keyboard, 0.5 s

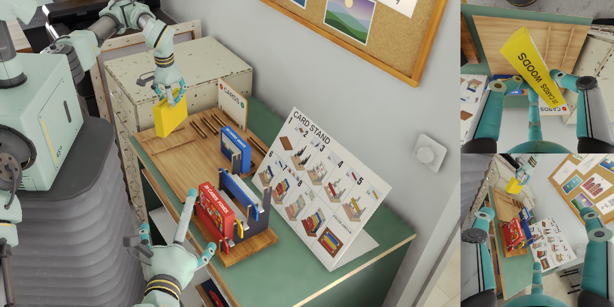R -89 651 551, 10 11 99, 96 -25 -7, 142, tips 0 -82 147, 71 41 147, -71 41 147. L -186 759 1170, 4 99 11, -91 0 41, 26, tips 0 31 147, 9 -13 142, -9 -13 142. Base. Camera 1017, 1 64 77, 100 -1 0

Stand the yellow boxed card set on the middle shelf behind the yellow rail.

R> s1 L> d62 r23 s96 q18 j1 x15 thumb 0 1 0
